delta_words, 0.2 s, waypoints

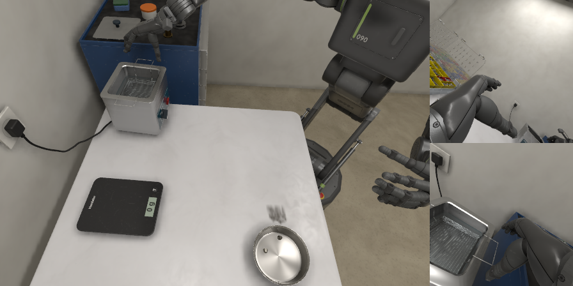R -234 521 789, -23 97 -8, -97 -22 11, 96, tips 15 -12 123, 21 105 124, 5 101 126, -12 104 122, -27 100 104. L 367 397 262, -84 -2 54, 51 31 80, 96, tips 15 12 123, 21 -106 124, 4 -106 125, -13 -107 122, -28 -104 102. Camera 1503, 4 80 60, 100 -5 0

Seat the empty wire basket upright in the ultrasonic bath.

R right 15 up 36 tipaway 0 close 1t500500500i500500500m498506499r500502500l499504498 L left 1 tipaway 0
